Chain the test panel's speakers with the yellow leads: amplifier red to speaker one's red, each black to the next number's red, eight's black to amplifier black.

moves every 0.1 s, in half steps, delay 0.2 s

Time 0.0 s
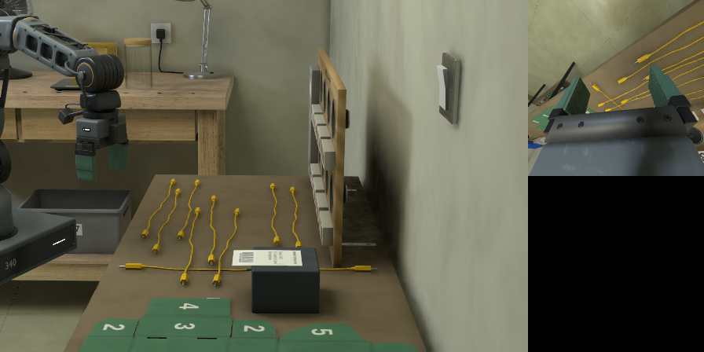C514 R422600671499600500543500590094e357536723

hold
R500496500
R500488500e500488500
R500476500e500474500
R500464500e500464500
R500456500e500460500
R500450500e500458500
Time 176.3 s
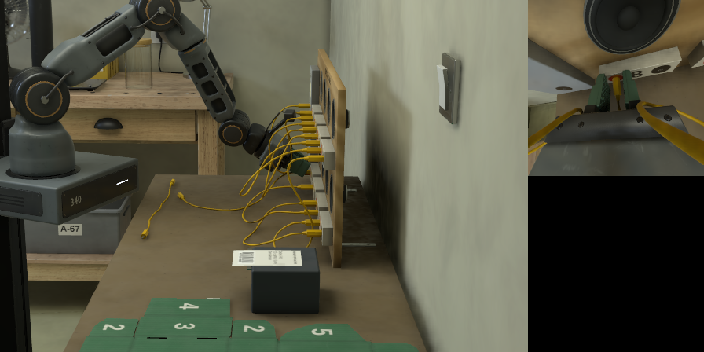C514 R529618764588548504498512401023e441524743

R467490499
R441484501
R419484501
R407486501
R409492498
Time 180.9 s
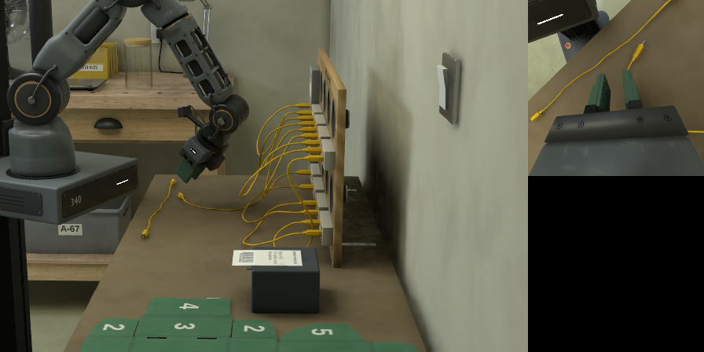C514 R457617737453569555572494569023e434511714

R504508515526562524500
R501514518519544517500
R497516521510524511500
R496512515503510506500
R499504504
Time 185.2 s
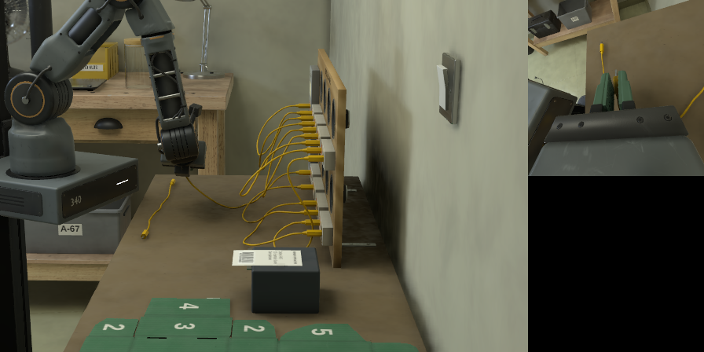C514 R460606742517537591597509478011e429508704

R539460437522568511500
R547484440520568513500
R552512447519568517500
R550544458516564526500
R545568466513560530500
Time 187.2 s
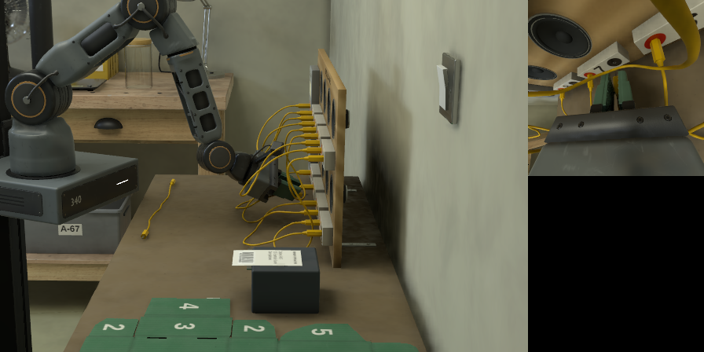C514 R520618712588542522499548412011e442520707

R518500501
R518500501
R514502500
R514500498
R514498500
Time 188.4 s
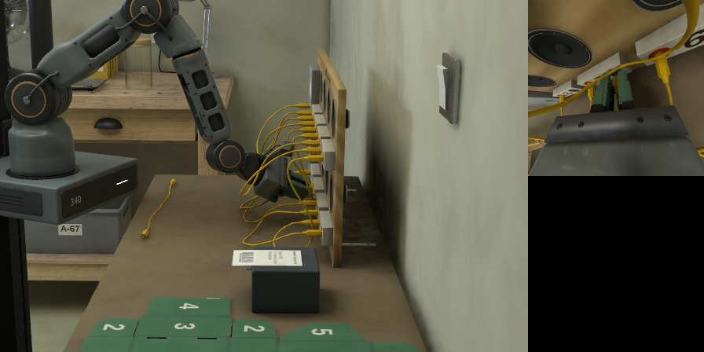C514 R526618712588542522499548412011e444522707

R524498498
R524498498
R514498500
R508498499
R506498499
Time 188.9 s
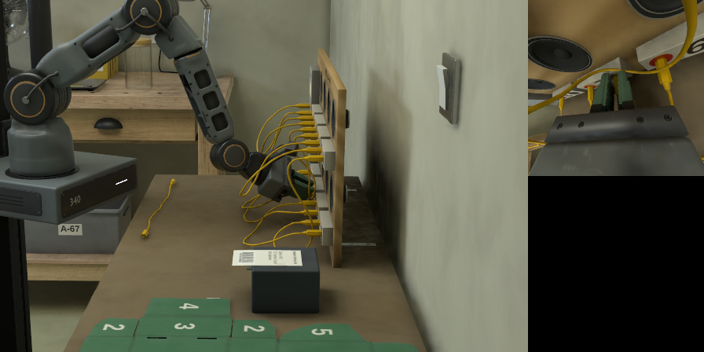C514 R527618712588543522499548412011e444523707

R506498499500500498500
hold
hold
R504498499500500498512
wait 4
R502502498
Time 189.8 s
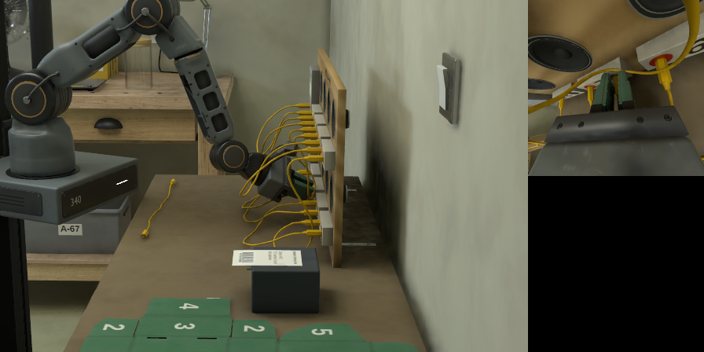C514 R527618712588542522500548412014e444523707

R500502500
hold
hold
R483494497
R463488496
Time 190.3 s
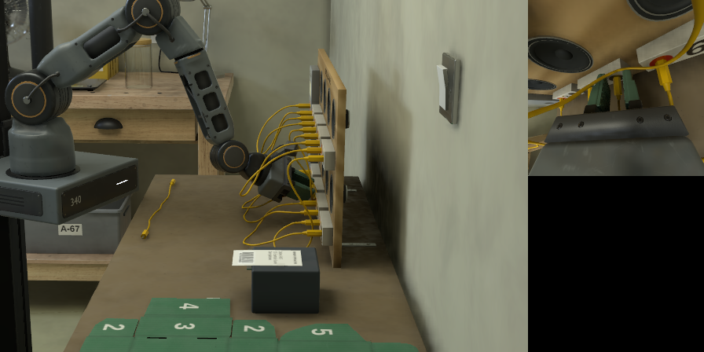C514 R528618712588541522500548412023e444523707

R434484494
R410486496
R390488497
R380492499
R383496502500498500500
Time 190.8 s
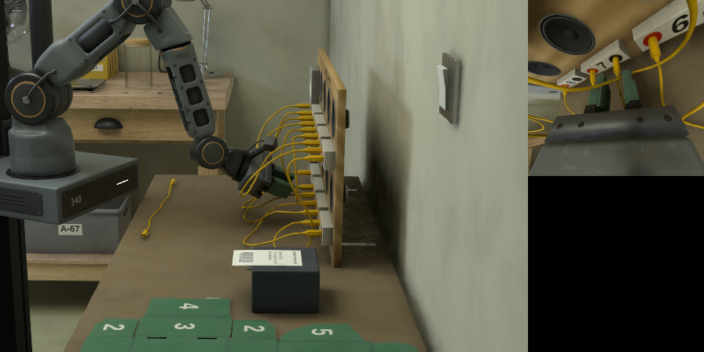C514 R511615711588541522499548412023e436514706

R394498509500494500500
R418506531496478499500
R442512556490458500500
R452516579486440500500
R450514595481426497500
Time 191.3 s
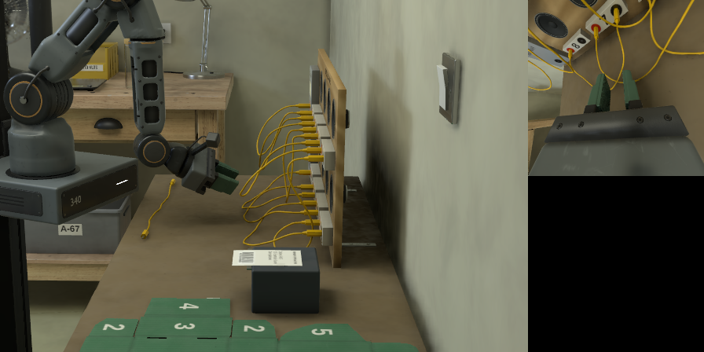C514 R484615716586542531510545411023e432510703

R445506600481420493500
R439498599482420489500
R430492594483422484500
R427490591485422480500
R427494589488422478500
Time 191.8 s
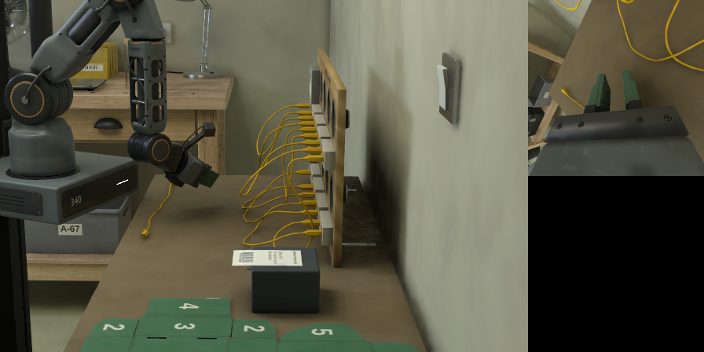C514 R468617741552547571568528432023e431509709

R429498588490424477500
R435504585490432477500
R442510578493444481500
R461518561498462488500
R482520541499482494500
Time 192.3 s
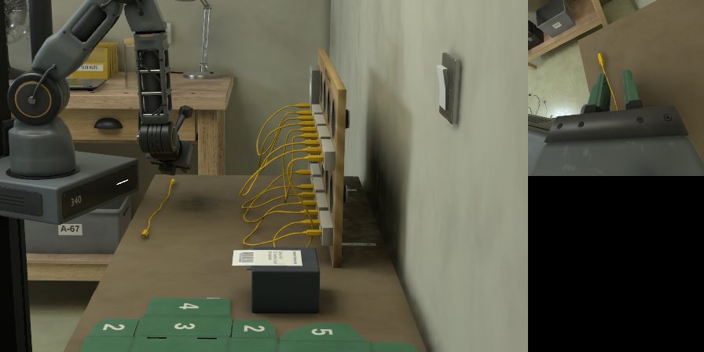C514 R449616765508550586599504488023e431508722

R495514521500494498500
R497504507
hold
hold
R500510522500494500500
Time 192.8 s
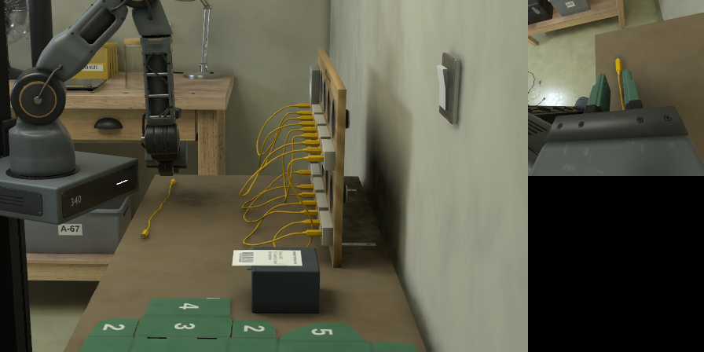C514 R445619773499550587600500501023e433511727

R499520547500490500500
R501528557500490498500
R501532555500492498500
R499536543500494500500
R498536529
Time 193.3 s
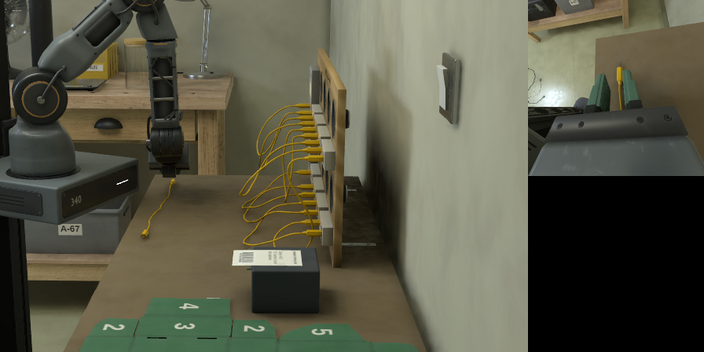C514 R445624783494550586600500507023e436516737

R500526514
R501516504
R500508500
R500504500
hold
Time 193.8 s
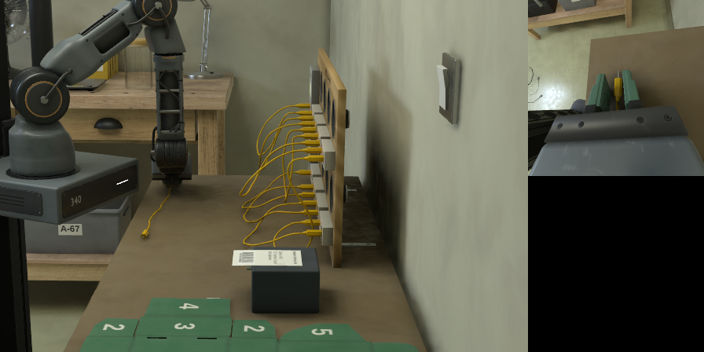C514 R445631788492550586600500509023e440522741

R500504500500500500477
hold
hold
hold
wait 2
R500504500498500500500
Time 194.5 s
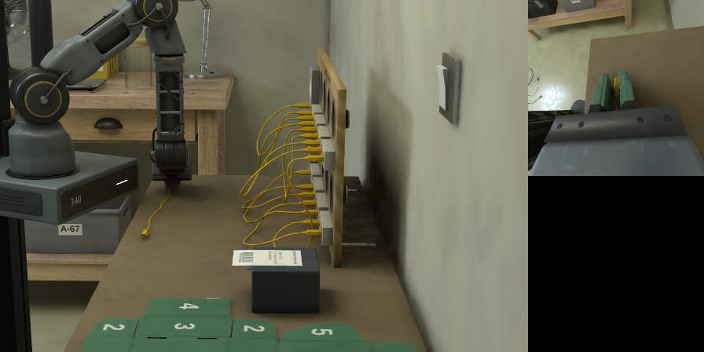C514 R445631788492549587600500509011e440522741

hold
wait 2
R500486502
R505468503494502501500
R515456506484508503500
R530458511470514505500
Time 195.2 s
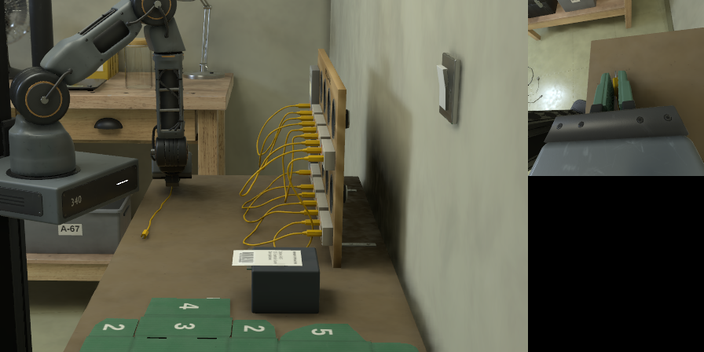C514 R445628789493551586600500508011e437519741

R551470516458526503500
R564482518449536498500
R565490516450540490500
R563494514453542483500
R556500509456540479500
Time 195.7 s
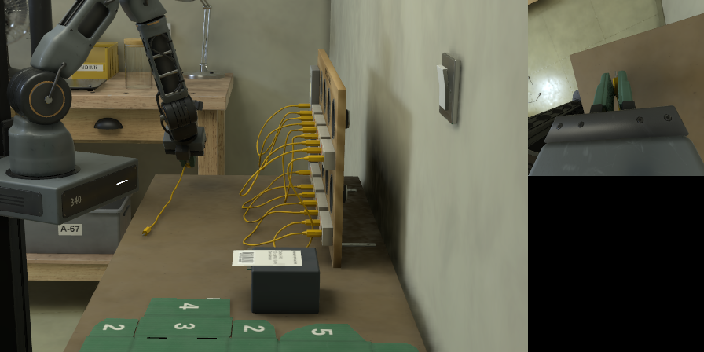C514 R461621793516582555598496478011e420506742

R547502505460534478500
R539502502464530477500
R535498501470528476500
R536494500473530470500
R538494498472534464500
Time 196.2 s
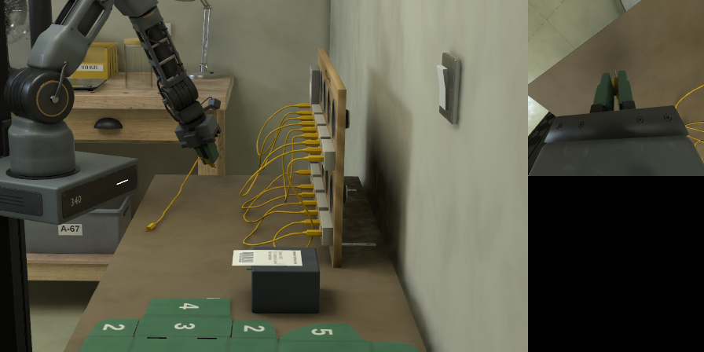C514 R472621795545588516583465456011e416507751

R542492497473538458500
R542492497476540451500
R542496497481540444500
R542500499485540442500
R548504498489534441500
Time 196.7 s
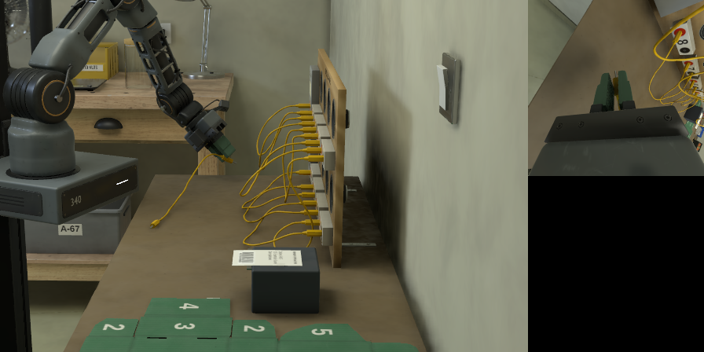C514 R484619794577559476538427443011e417518765

R557508499493528444500
R575510498498518460500
R599508498499508482500
R609504495499502494500
R602502494
